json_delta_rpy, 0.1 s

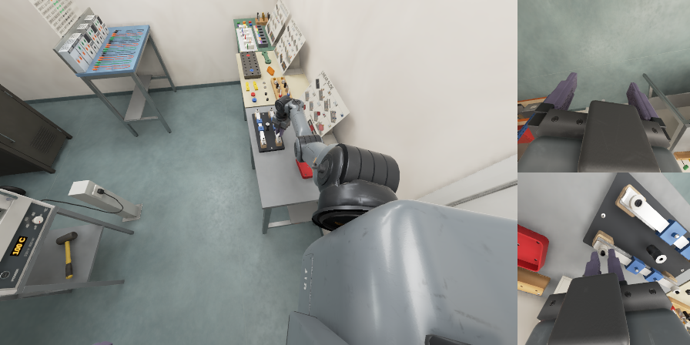R 211 -803 964, 0 0 -100, 90 -44 0, 18. L 579 275 1051, 0 0 -100, 0 -100 0, 94. Base. Head -77 60. Camera 174 -65 1754, 11 -49 -87, -98 -22 0

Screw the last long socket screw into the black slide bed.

{"right": {"position": {"x": -1.1, "y": -0.3, "z": -0.3}, "rotation": {"roll": 0.0, "pitch": 0.1, "yaw": 3.1}}}
